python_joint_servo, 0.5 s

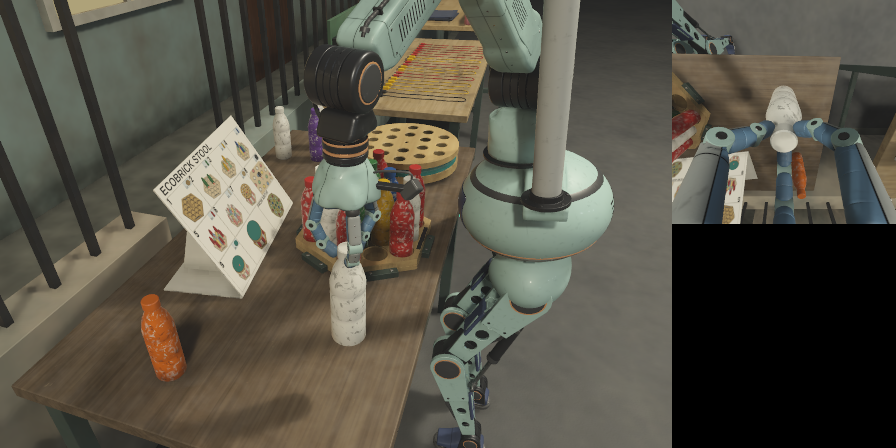R joints -70 37 78 -7 63 13, 199 554 301, 1 1 -100, 49 87 1, 24, tips 0 -20 145, 17 10 145, -17 10 145. Torso joints 298. Base. Camera 6 1114 724, 29 -79 -54, -94 -33 -4
arm.servo_j([-1.228, 0.643, 1.353, -0.123, 1.100, 0.224])
arm.gripper.move(0.024)
arm.move_thumb(0.000, -0.020, 0.145)
arm.move_index(0.017, 0.010, 0.145)
arm.move_middle(-0.017, 0.010, 0.145)
torso.move(0.298)
base.move(0.000, 0.000, 0.000)

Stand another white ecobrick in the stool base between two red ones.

arm.servo_j([-1.072, 0.378, 1.650, -0.119, 1.058, 0.071])
arm.gripper.move(0.009)
arm.move_thumb(0.000, -0.006, 0.139)
arm.move_index(0.000, 0.000, 0.135)
arm.move_middle(0.000, 0.000, 0.135)
